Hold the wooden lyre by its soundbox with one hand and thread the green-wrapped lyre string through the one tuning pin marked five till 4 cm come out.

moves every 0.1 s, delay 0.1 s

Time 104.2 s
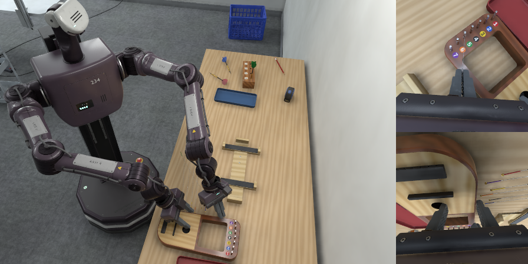C548 R495758376557582488519501598054e383686397 L525755378528587460419499442002e493669476

L502500497
hold
L500499499500500499500
hold
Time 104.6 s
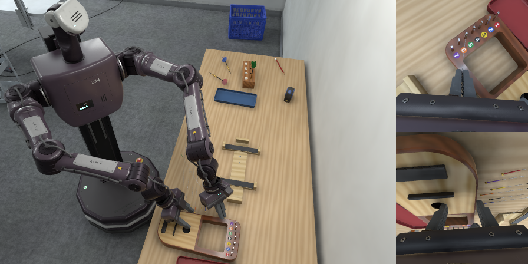C548 R495758376557581488519501598054e383686397 L526755378528587460419500442002e492670475

hold
hold
hold
hold
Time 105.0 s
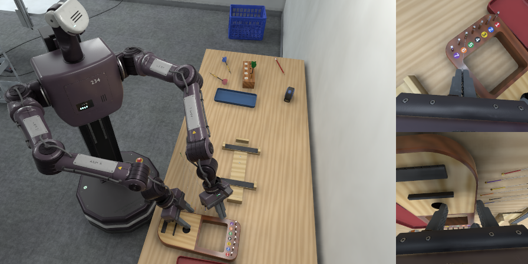C548 R495758376557581488519501598054e383686397 L526755378528587460418500442002e492670475

hold
hold
hold
hold
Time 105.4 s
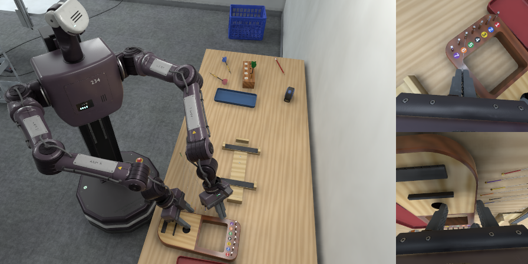C548 R495758376557581488519501598054e383686397 L526755378528587460418500442002e492670475

L498499501
L496499503
L495500504
L496500504
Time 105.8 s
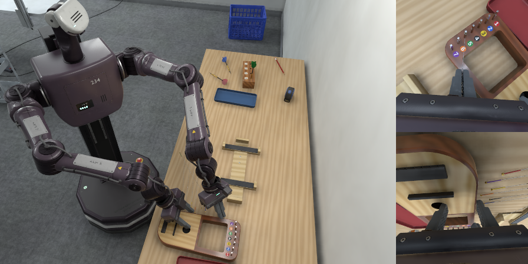C548 R495758376557581488519501598054e383686397 L525755378528587460418500442002e493669476

L497500503
hold
hold
hold
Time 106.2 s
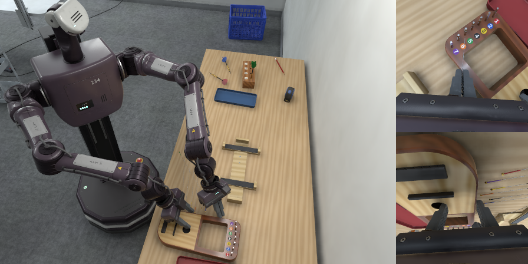C548 R495758376557581488519501598054e383686397 L524756379528587460419500442002e493669477

L499499500
L500499499
L500499498
L500500498
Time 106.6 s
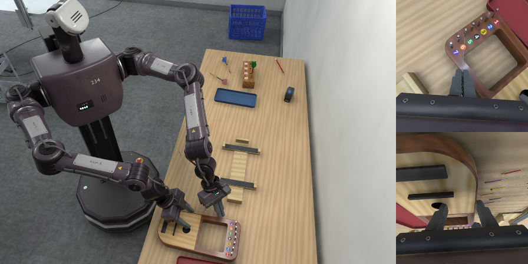C548 R495758376557581488519501598054e383686397 L525755378528587460418500442002e493669476

L501500499
L501499499
hold
hold
